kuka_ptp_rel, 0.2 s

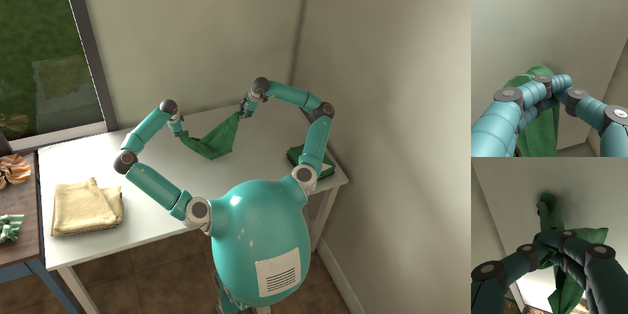R joints 125 73 -68 101 -78 86 60, 543 -151 296, 32 20 -92, -95 3 -32, 0, tips 0 -8 145, 12 -1 145, -12 4 147. L joints 138 74 -91 100 -70 75 51, 552 160 268, 27 -19 -94, 96 -3 28, 0, tips 0 12 143, 12 13 140, -12 3 144. Torso joints 401. Base. Camera -726 443 1608, 59 -27 -76, -37 -93 4

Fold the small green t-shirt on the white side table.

R: PTP_REL {A1 1.18, A2 0.34, A3 1.85, A4 -3.93, A5 0.13, A6 0.33, A7 -4.19}
L: PTP_REL {A1 0.93, A2 0.73, A3 2.22, A4 -3.71, A5 0.25, A6 0.62, A7 -4.08}
